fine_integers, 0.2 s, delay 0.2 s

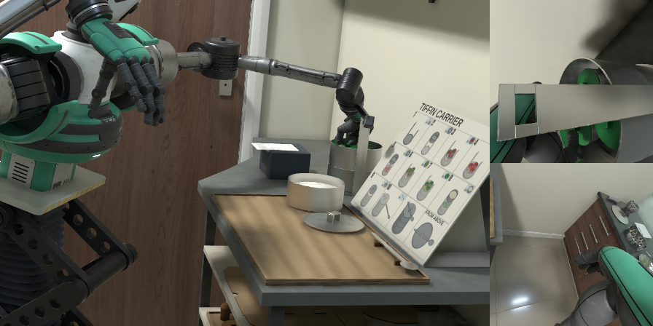R 327 -335 311, -1 0 -100, 98 -18 -1, 96, tips 15 -12 123, 21 106 124, 4 106 125, -13 107 122, -28 104 102. L 520 619 111, -46 33 -82, -64 -77 5, 2, tips 17 -34 106, 19 -57 107, 7 -45 66, -10 -42 58, -22 -41 52. Base. Camera 838 -1458 535, -26 94 -23, 95 29 8
32688,-33471,31140,-24047,-20049,96,9600,1496,-1205,12306,2111,10567,12423,396,10635,12532,-1254,10671,12162,-2815,10438,10222,51958,61885,11070,-26818,10005,8569,203,1749,-3398,10615,1891,-5732,10741,652,-4470,6555,-999,-4166,5805,-2190,-4132,5241,0,0,0

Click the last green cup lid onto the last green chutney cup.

32699,-33476,31117,-24048,-20048,99,9600,1492,-1200,12307,2112,10562,12425,393,10631,12533,-1256,10665,12164,-2816,10434,10224,51777,61935,10366,-26820,10004,8568,0,1731,-3514,10596,1891,-5543,10639,655,-4475,6482,-1007,-4158,5807,-2190,-4132,5343,-1,2,0
